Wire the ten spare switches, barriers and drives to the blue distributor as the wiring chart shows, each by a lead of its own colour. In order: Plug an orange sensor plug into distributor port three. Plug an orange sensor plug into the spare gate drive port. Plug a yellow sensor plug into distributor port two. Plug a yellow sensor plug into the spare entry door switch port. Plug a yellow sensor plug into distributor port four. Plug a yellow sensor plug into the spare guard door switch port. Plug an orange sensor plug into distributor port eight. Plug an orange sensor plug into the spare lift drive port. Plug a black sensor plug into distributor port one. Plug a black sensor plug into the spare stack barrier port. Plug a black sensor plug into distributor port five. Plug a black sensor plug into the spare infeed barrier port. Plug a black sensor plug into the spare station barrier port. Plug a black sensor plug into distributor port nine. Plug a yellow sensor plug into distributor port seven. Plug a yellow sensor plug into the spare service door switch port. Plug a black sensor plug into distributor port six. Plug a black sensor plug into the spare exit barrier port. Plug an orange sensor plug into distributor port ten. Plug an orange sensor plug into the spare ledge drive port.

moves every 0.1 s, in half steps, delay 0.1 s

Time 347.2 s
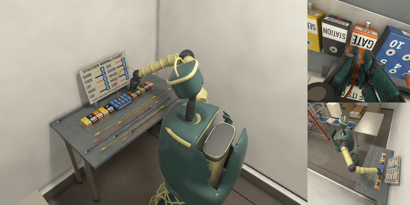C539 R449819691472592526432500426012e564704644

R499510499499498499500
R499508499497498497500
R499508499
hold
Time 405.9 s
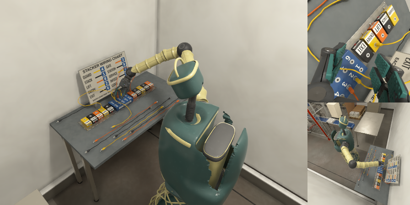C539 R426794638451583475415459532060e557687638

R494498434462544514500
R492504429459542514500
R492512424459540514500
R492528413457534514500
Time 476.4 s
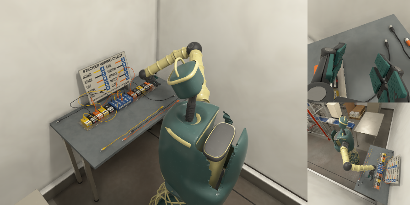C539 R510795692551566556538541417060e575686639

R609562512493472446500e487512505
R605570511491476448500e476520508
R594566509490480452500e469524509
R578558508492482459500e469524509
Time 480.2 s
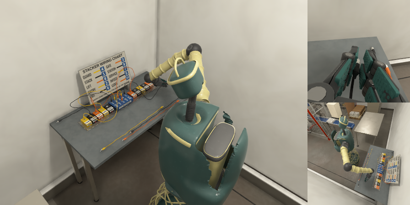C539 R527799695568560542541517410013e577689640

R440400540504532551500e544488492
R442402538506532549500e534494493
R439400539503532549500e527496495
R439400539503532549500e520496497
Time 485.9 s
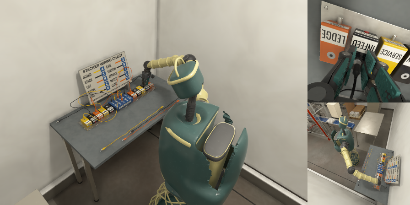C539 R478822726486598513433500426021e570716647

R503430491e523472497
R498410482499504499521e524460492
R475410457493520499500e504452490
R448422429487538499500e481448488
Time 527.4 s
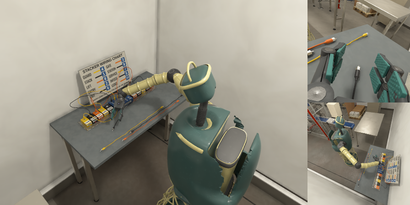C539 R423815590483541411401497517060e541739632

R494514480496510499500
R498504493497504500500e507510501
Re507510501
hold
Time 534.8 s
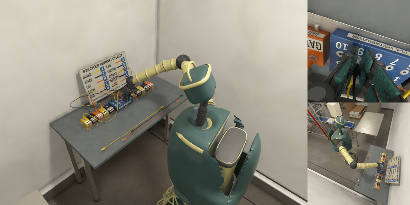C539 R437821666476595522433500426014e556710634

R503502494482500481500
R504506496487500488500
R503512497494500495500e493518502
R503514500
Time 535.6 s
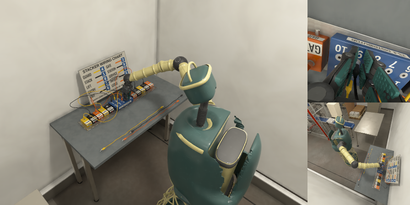C539 R438821666486598513433500426014e551713633

hold
hold
hold
R503506500
R503500500497500497510
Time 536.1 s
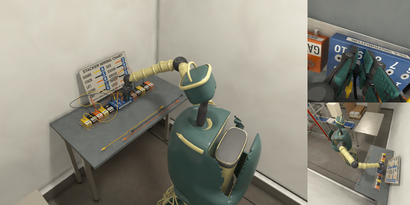C539 R437822666486598513433500426013e550714633

R501498499497500497507
R501498499
hold
hold
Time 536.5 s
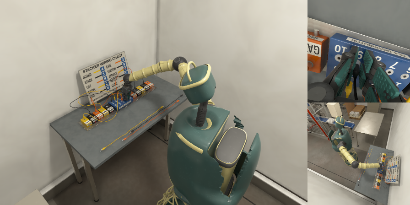C539 R437822666487598511433500426013e550714633

hold
hold
hold
R499496499
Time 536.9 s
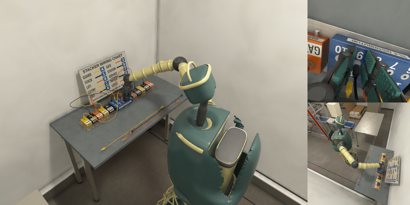C539 R438822666487598511433500426021e550714633

R500480497
R503460497
R504432493e523468499
R502412483497504500539e523464499
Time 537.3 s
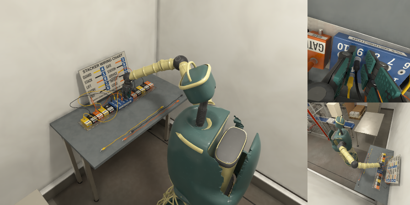C539 R438816666487598511433500426021e552711633

R496416449484516496500e508464494
R488436414470528491500e488478492
R477460393461534488500e473492491
R475480386457538487500e467502491
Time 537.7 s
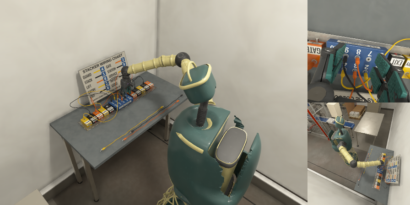C539 R437800652491600498423492437060e554704632

R475488383457540487500e470510494
R475488383457540487500e476514496
R474486382456540489500e482518499
R474486382454540487500e486522500
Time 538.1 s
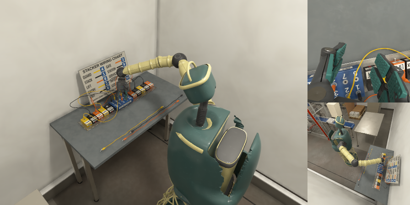C539 R432796627496595469407485467060e548705630

R474488382453538489500e492526503
R475488383454538490500e497528506
R474488382457540490500e504528507
R475494378457542490500e506530508
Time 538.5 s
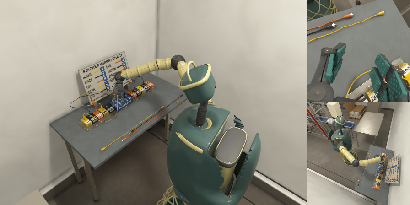C539 R427793602491581442401488500060e546709631

R472500375457540493500e507536510
R471512374459538497500e507544510
R471524374463538501500e503548508
R474536376470536502500e503556508
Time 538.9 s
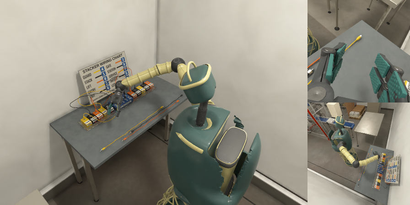C539 R421794575475562425405498531060e547716632

R474546382476532505500
R474556385480530509500
R474562388483528512500
R476566392488526513500
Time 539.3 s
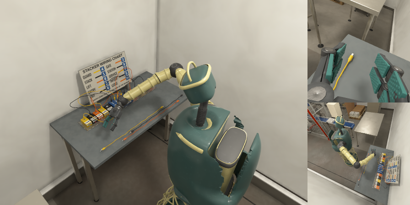C539 R415805549455548425414502552060e544727633

R480562404490524510500
R485550417492520509500
R490538438493516507500
R492526459495510506500
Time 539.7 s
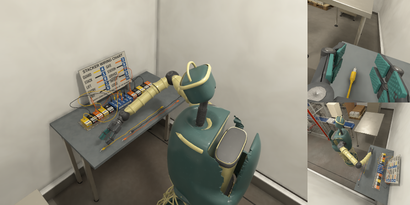C539 R411817530441540430424500564060e538744630

R495514479497506503500
hold
hold
hold
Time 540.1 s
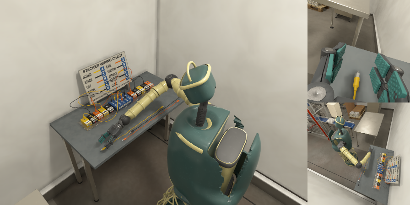C539 R410819526437537431426500567060e537751629

hold
hold
R500502500
hold
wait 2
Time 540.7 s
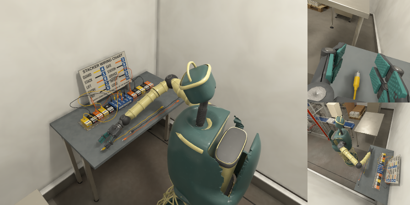C539 R410819526437537431426500567060e537751629

R496510502500500500462
R492522506
R489534509
R489540509
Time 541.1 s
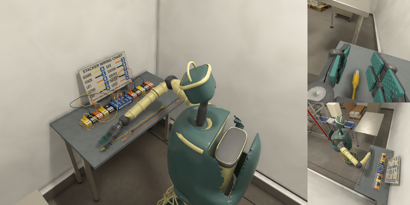C539 R409823527437537431426500567031e536753629

R492536506
R496530504
R499524501
R500520500e506524497
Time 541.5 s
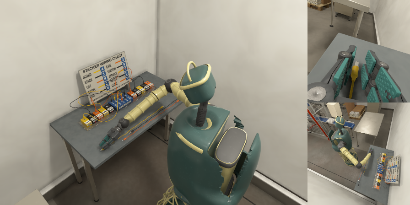C539 R407830529438537431426500567022e536760627

R500512500
hold
hold
R500504497501500499478
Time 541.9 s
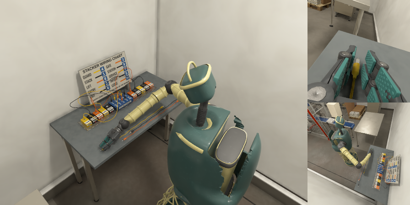C539 R407832529437537431426500567021e537764627

hold
R499504501
hold
hold
hold
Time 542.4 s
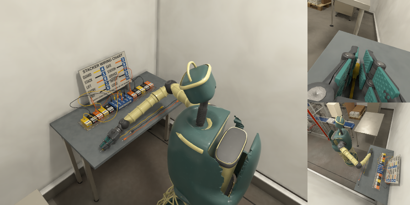C539 R407832529438537431426500567013e536763627

R506486508
R513468518
R523444528503498500500
R529428539506496500500
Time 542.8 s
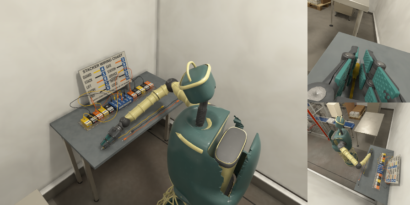C539 R409828532437538432426500568013e538760628

R524434556516492498500e525400521
R519448567523486497500
R516458573528482496500
R512462580535478495500
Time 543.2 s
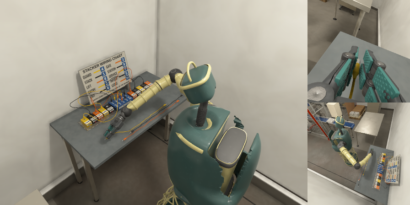C539 R415814544442546433422492562013e544740633

R510466586539476493500
R510466595545476493500e487376479
R510464606551474493500e491380475
R512462613552470491500
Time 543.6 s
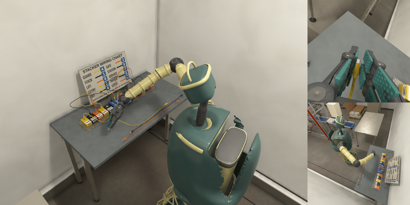C539 R417807564455567441412478542013e544715631

R513460614553470490500
R510460614555472491500
R510458614554470493500e488416464
R512458613554470493500e489428465
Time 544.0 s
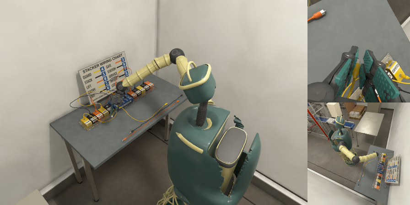C539 R420799589469588463405472512013e542693624

R512460616554470493500e488430464
R510460614554472493500e486434462
R510458611554472493500e488440464
R512466613554468493500e489450468
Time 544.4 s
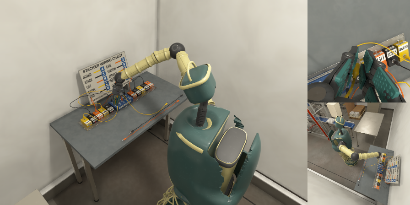C539 R422791614478597494405477480013e541679618

R512484613551466493500e488466475
R510518609544462497500e491494492
R509554599535456498500e493524510
R509576583527456498500e495544523
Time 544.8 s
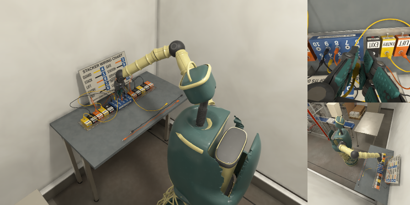C539 R425791638478595521414491449013e540673614

R506580563517460500500
R504566545511470500500
R502546530508480500500
R500524514506488500500
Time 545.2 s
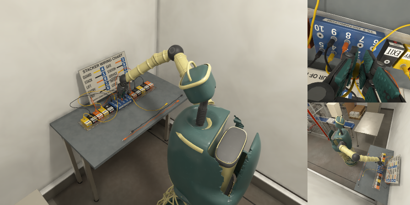C539 R426807651473593525430499428013e539684619

R500508503
hold
hold
hold
R499504499
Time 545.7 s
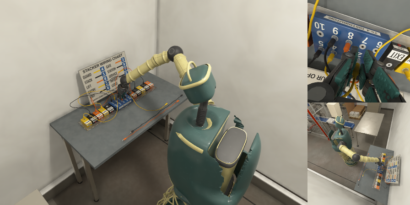C539 R426809652472592526433500426013e538686620

R494522495
R490540490e480524501
R493544493
R497538497
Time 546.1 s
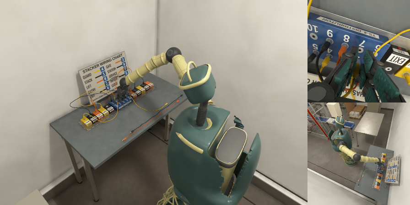C539 R424815651472593526433500426013e536688620

R499524499
R501518499
R501512499499500499500
R501508499497500497500
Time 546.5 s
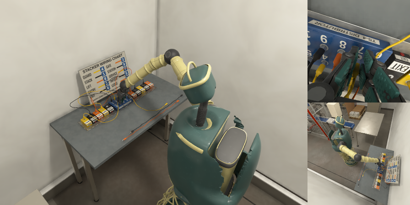C539 R424821651472593526433500426013e533692620

R501502499491500492500
R503502497488500486500
R501502496484500482500
R501504496482500481500
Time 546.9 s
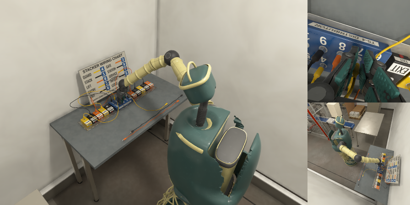C539 R424821651479596520433500426014e533695621

R503506497
R504512498496500496500
R503514500
R501514501
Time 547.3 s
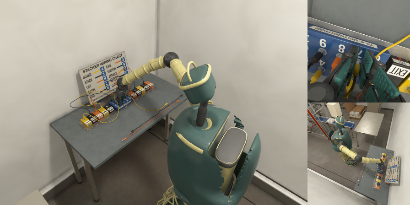C539 R424821651484598514433500426013e532699622

R500520503e499522507
R500524503e502522507
Re494516503
hold
